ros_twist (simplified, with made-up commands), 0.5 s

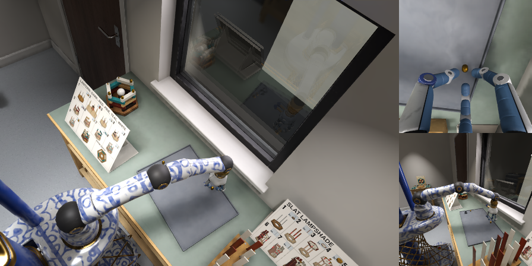R 666 -211 58, 0 0 -100, 87 -48 0, 28, tips 0 -22 147, 19 11 147, -19 11 146. Base. Camera 64 -427 1423, 47 30 -83, 71 -69 15

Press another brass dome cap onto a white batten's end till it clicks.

twist: {linear: {x: -0.003, y: 0.002, z: -0.059}, angular: {x: 0.00, y: 0.00, z: 0.00}}
gripper: {position: 0.017}
thumb: {thumb_x: 0.000, thumb_y: 0.007, thumb_z: -0.003}
index: {index_x: -0.006, index_y: -0.003, index_z: -0.002}
middle: {middle_x: 0.006, middle_y: -0.003, middle_z: -0.002}
cmd_vel: {linear: {x: 0.000, y: 0.001}, angular: {z: 0.000}}
